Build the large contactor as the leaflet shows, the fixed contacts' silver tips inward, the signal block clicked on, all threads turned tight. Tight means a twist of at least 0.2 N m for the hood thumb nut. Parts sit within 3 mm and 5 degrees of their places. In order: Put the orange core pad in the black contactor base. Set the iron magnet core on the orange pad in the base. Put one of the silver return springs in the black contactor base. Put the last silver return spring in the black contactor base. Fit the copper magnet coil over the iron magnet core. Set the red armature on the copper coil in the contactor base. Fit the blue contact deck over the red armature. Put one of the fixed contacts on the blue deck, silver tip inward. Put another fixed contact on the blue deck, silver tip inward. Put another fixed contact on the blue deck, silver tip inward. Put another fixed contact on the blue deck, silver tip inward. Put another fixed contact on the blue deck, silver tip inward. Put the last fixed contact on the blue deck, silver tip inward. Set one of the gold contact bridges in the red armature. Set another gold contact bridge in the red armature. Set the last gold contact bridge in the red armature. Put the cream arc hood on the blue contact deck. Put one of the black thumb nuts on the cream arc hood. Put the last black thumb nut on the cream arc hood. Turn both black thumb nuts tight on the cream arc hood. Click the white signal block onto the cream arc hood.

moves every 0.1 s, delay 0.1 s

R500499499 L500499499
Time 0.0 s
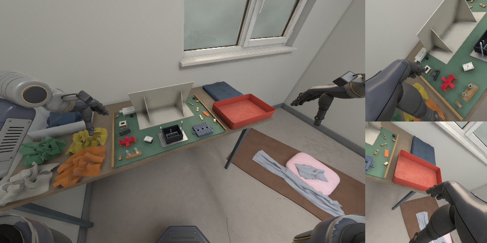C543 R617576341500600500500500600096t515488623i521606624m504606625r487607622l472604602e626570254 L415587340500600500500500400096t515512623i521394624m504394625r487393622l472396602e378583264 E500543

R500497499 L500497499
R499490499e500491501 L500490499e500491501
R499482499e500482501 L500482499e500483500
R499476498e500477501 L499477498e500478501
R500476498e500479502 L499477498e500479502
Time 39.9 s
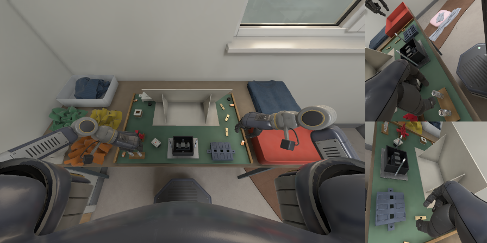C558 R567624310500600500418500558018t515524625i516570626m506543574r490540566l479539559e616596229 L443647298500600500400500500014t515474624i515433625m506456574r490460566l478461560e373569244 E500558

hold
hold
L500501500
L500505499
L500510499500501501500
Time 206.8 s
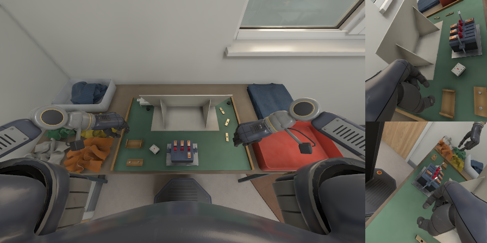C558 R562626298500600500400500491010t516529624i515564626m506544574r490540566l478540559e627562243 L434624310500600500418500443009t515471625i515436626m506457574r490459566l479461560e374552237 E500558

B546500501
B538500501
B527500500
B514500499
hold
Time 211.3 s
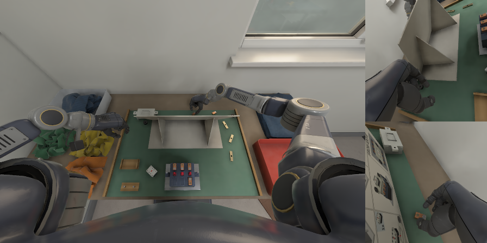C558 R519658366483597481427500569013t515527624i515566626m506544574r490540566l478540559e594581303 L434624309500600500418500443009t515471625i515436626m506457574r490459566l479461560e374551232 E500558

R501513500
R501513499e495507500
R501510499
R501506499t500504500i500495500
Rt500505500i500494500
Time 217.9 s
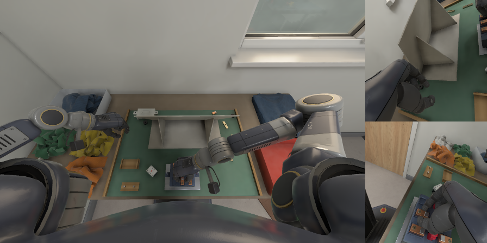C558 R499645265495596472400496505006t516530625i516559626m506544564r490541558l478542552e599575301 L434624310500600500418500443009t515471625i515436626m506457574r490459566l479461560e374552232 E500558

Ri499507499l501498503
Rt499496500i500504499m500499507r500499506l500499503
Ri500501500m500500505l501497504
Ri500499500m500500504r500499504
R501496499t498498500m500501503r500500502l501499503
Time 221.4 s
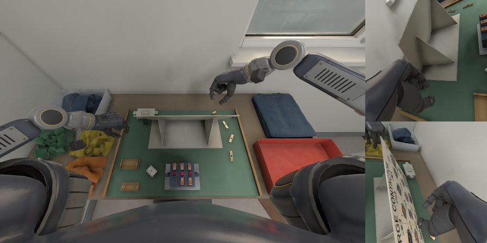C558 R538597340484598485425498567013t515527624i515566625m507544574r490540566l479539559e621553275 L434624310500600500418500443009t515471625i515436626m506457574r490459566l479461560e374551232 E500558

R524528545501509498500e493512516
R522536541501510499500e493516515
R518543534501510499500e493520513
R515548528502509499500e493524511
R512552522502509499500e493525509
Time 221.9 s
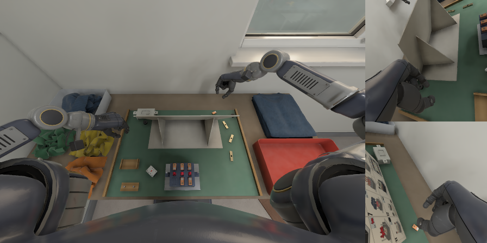C558 R549618361484598488438499579013t515527624i515566625m507544574r490540566l479539559e617563283 L434623309500600500418500443009t515471625i515436626m506457574r490459566l479461560e374551232 E500558

R509556517501510498500e492526508
R506559512501510498500e492526506
R504557507501509499500e492525504
R502549503501508499500e492522504
R501539501501506499500e493517503
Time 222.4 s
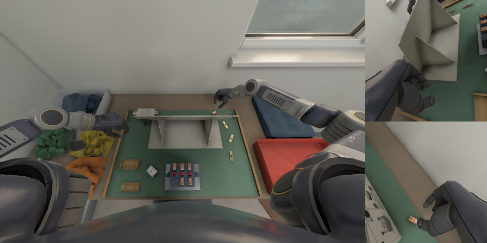C558 R553649368484598491453500588013t515527624i515566625m507544574r490540566l479539559e613577286 L434624309500600500418500443009t515471625i515436626m506457574r490459566l479461560e374551232 E500558

R500526500501504499500
R500515499
R500507499
hold
hold
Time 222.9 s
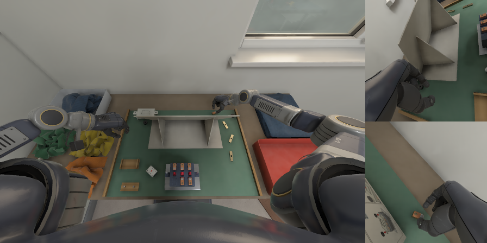C558 R553657368485599492456500590013t515527624i515566625m507544574r490540566l479539559e611581286 L434624309500600500418500443009t515471625i515436626m506457574r490459566l479461560e374551232 E500558

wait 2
R500505498500501500500
R500510498
R500513498
R500513499
R500510499
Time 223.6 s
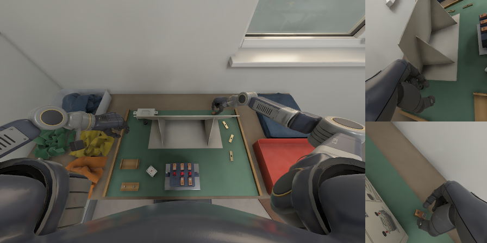C558 R553662368485598492457500590013t515527624i515566625m507544574r490540566l479539559e610584286 L434624309500600500418500443009t515471625i515436626m506457574r490459566l479461560e374551232 E500558

R500505499t500505500i500496500
R501502499t500506500i500495500
Ri500495500
Rt500505500i500494500
Rt500504500i501494500
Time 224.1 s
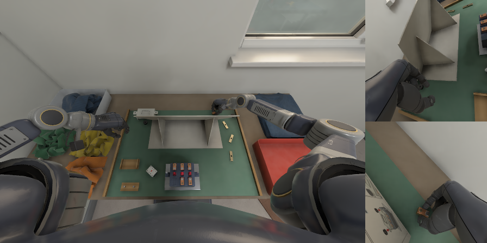C558 R553665368485599492457500590005t515533624i515561626m507544574r490540566l479539559e609585286 L434624309500600500418500443009t515471625i515436626m506457574r490459566l479461560e374551232 E500558

Rt500502500i500498500
Rt500504498i501495498m500500499r500500499
Rt500507497i501492497m500500497r500500497l500501498
R500499499l501500497
R503494500t501508498m500500497r500500497
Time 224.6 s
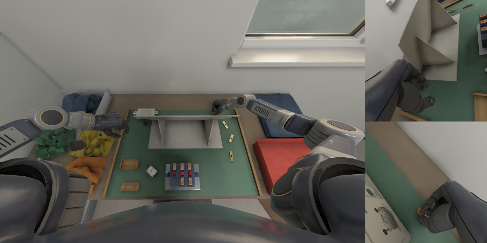C558 R553665368485599492457500590003t515534624i516559625m507544573r490540564l479539558e609585286 L434624309500600500418500443009t515471625i515436626m506457574r490459566l479461560e374551232 E500558

R507488501500499501500m500500497r500500497l501501497
R515481499500496501500m500500497r500500497l500500498e507493494
R524475494500494500500i501492498m500500497r500500497l500500498
R530467486500492500500m500500497r500500497l500500498
R533464476500490500500
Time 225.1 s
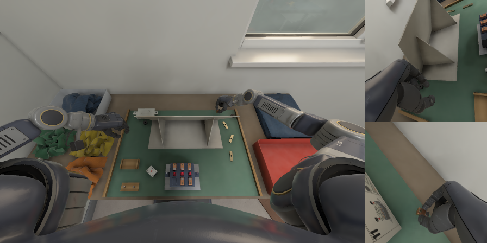C558 R561655366485598491451500587002t515534624i516559626m507544568r490540560l479539554e615581280 L434624309500600500418500443009t515471625i515436626m506457574r490459566l479461560e374551232 E500558

R531465465500489500500m500500497r500501498l500501499e521487466
R527470457500489500500e519488463
R521475452499488500500e516490460
R516478448499487500500r499501499l500501499e512493459
R509482445499487500500e509493459
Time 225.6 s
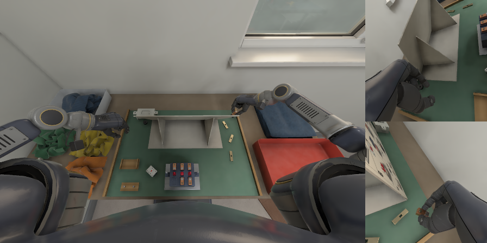C558 R576638345487599489433500574002t515534624i516559626m507544565r491541558l479540553e624575258 L434624310500600500418500443009t515471625i515436626m506457574r490459566l479461560e374551232 E500558

R501486443499487501500e506493459
R491489443499486501500e503495462
R483491445499486500500e501495466
R473494448499487500500e499496473
R466495451499487500500e499496478
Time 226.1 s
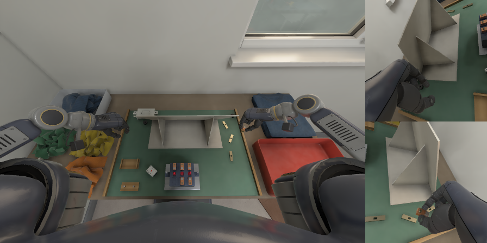C558 R572632315491599486417500555002t515534624i516559626m507544565r490541557l478541552e626572237 L434624310500600500418500443009t515471625i515436626m506457574r490459566l479461560e374551233 E500558

R461496455499488500500e499496487
R457497460499489500500e500497496
R453498464500489500500e502499504
R451499466500490501500e501502515
R450500468500491501500e501503526
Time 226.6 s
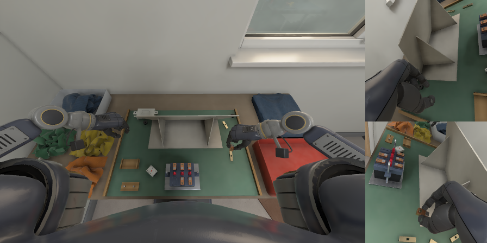C558 R549630293494599484406500535002t515534624i516559626m507544565r490541557l478541552e626571237 L434624310500600500418500443009t515471625i515436626m506457574r490459566l479461560e374551233 E500558

R449500470500491501500e501505538
R449500472500491500500e496513552
R449502473500492500500e488520562
R448503473500492501500e477530566
R447505473500492501500e463542566
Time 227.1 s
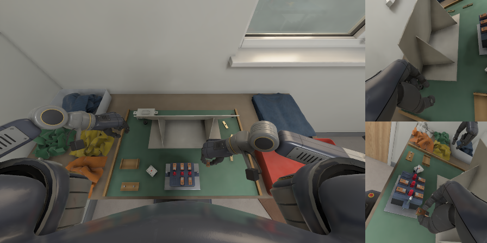C558 R521631277497599483402500519002t515534624i516559626m507544565r490541557l478541552e621580267 L434624310500600500418500443009t515471625i515436626m506457574r490459566l479461560e374551233 E500558

R448509475500493500500
R450513476500493500500
R459516481501494501500
R470518486501495501500
R484516492
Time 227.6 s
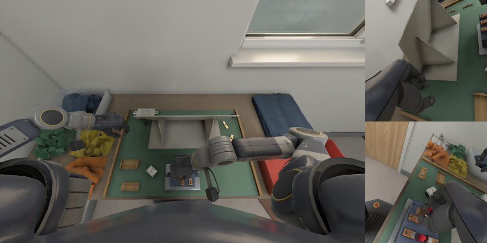C558 R495638265499598483400500505002t515534624i516559626m507544565r490541557l478541552e595602289 L434624310500600500418500443009t515471625i515436626m506457574r490459566l479461560e374551232 E500558

R496512497
R501507499
hold
hold
hold
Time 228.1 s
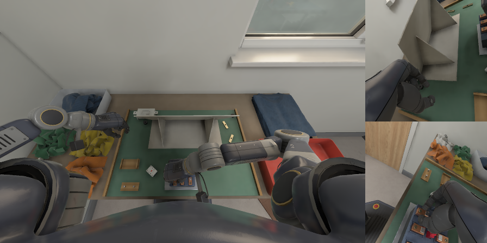C558 R492642264499599483400500504002t515534624i516559626m507544565r490541557l478541552e594604288 L434624310500600500418500443009t515471625i515436626m506457574r490459566l479461560e374551233 E500558

hold
R501501500502502502500
R500503500503504503500
R500503500502503503500
R500503500
R499503500
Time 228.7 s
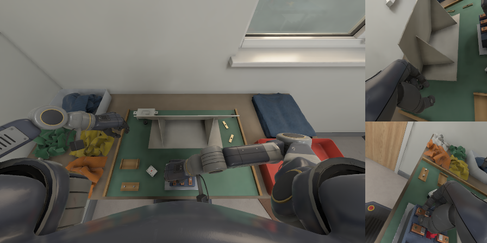C558 R491644264495599486400496508002t515534624i516559626m507544565r490541557l478541552e596605285 L434624310500600500418500443009t515471625i515436626m506457574r490459566l479461560e374551233 E500558

R499503500
R500503500
R501502499
R501501499
hold
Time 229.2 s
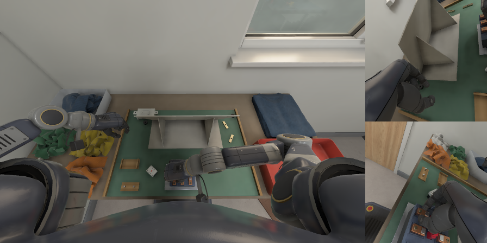C558 R491645264495599486400496508002t515534624i516559626m507544565r490541557l478541552e596605285 L434624310500600500418500443009t515471625i515436626m506457574r490459566l479461560e374551233 E500558

hold
Rt501504499i501496499
Rt500501500i500499500
Rt500498500i500502500
Rt500497500i500503500
Rt500496500i499504500
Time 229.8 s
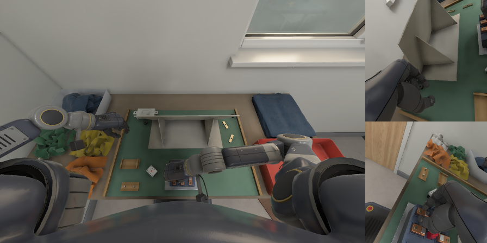C558 R491645265495599486400496508005t515533624i516560626m507544565r490541557l478541552e596605285 L434624310500600500418500443009t515471625i515436626m506457574r490459566l479461560e374551233 E500558

Ri499504500
Rt500497500
hold
Rt500497500
hold
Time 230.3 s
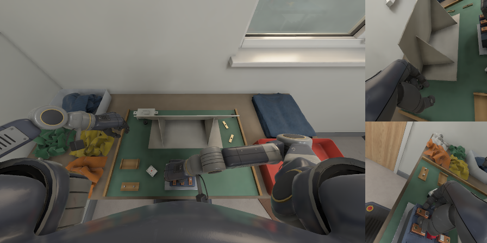C558 R491645265495599486400496508010t515529624i515564626m507544565r490541557l478541552e596605285 L434624310500600500418500443009t515471625i515436626m506457574r490459566l479461560e374551233 E500558

R501496499
R501488499
R502479502t500500501i500501500m500500501r500500501l500500501
R505472508501500500500t500502500m500498503r500500503l500499504
R514469516502500499500i500500499m500498504r500499504l500499503
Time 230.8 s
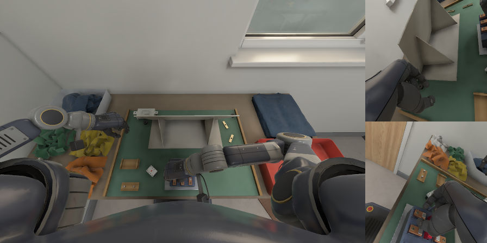C558 R492639266495599486400496508012t515528625i515565626m507544565r490541558l478541553e596603288 L434624310500600500418500443009t515471625i515436626m506457574r490459566l479461560e374551233 E500558

R528468522502501499500m500498504l500500503
R541472524502501499500m500499504r500500502l500500502
R550481522502500499500m500500502r500500502
R555490519503500499500m500500502r500500502l501500502e549466438
R556496515m499501502r500500502
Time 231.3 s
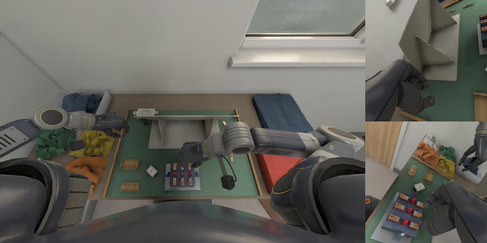C558 R512625278496600491400497509009t515530624i515565625m507542571r490541562l478540557e619583271 L434624310500600500418500443009t515471625i515436626m506457574r490459566l479461560e374551232 E500558

R552500510502500499500r500500502
R543504505502500499500r500500502l500499501
R531507501501500499500m500501502r500500502
R518508499
R508506497500500499500r500500501l501500501
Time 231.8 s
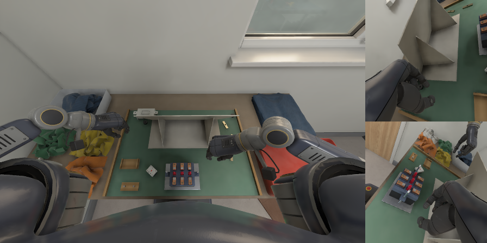C558 R535626283497600494400498509009t515530624i515565625m506543573r490541565l478539559e625577241 L434624310500600500418500443009t515471625i515436626m506457574r490459566l479461560e374551233 E500558

R503503498l501500501
hold
R500500499
hold
Rt500499501i500501501
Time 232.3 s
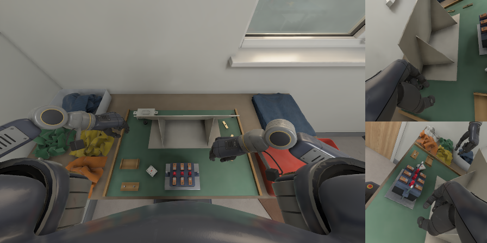C558 R536628282498600494400498509009t515530624i515565625m506543574r490541566l479539560e625577240 L434624310500600500418500443009t515471625i515436626m506457574r490459566l479461560e374551233 E500558

Rt500490502i499512502
Rt500476502i499526502
Rt500465499i500535498
Rt500468497i501529496
hold
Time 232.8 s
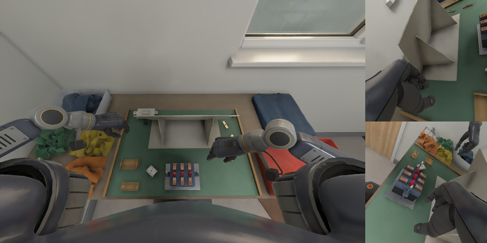C558 R536627282498600494400498509052t515502626i514595626m506543574r490541566l479539560e625577240 L434624310500600500418500443009t515471625i515436626m506457574r490459566l479461560e374551233 E500558

Rt500491498
Rt500497499
hold
hold
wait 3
B494500500
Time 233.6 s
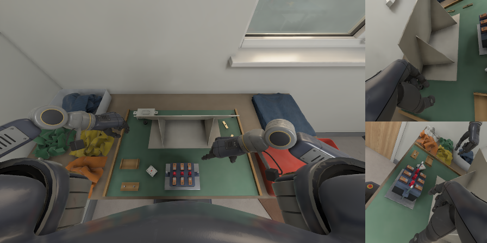C558 R536627282498600494400498509071t515488623i515605623m506543574r490541566l479539560e625577240 L434624310500600500418500443009t515471625i515436626m506457574r490459566l479461560e374551233 E500558

B480500500
B465500500
B455500500
B453500499
B460500499
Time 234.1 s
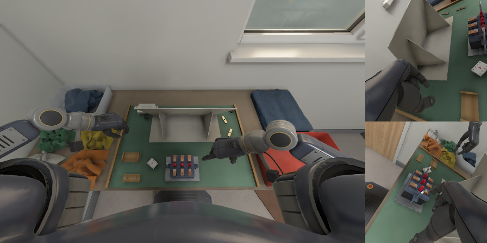C558 R536627281498600494400498509071t515488623i515605623m506543574r490541566l479539560e625577236 L434623309500600500418500443009t515471625i515436626m506457574r490459566l479461560e374551229 E500558

B474500500
B490500500
hold
hold
hold
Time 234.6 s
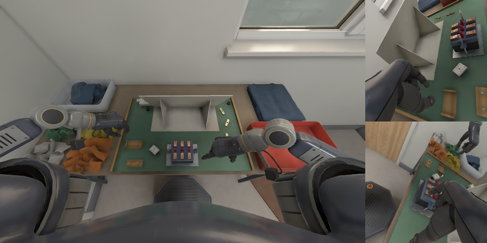C558 R536628282498600494400498509071t515488623i515605623m506543574r490541566l479539560e625577240 L434624310500600500418500443009t515471625i515436626m506457574r490459566l479461560e374551233 E500558

hold
hold
hold
hold
hold
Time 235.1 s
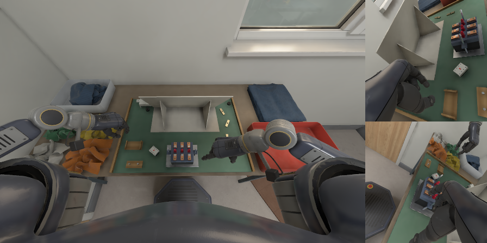C558 R536627282498600494400498509071t515488623i515605623m506543574r490541566l479539560e625577241 L434624310500600500418500443009t515471625i515436626m506457574r490459566l479461560e374551233 E500558

hold
hold
hold
hold
hold
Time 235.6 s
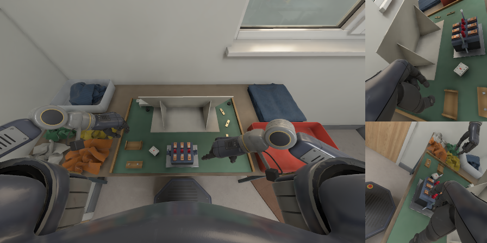C558 R536627282498600494400498509071t515488623i515605623m506543574r490541566l479539560e625577240 L434624310500600500418500443009t515471625i515436626m506457574r490459566l479461560e374551233 E500558

hold
hold
hold
hold
hold
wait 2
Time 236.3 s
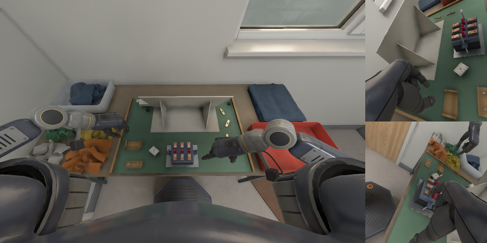C558 R536627282498600494400498509071t515488623i515605623m506543574r490541566l479539560e625577240 L434624310500600500418500443009t515471625i515436626m506457574r490459566l479461560e374551233 E500558

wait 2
R507500508t500510502i500489502
R516500518501500500500t500516501i500482497
R524500529t500515499i500483496
R530502536501500499500t500511494i500486487
R533507541502500499500t500510488i501488486
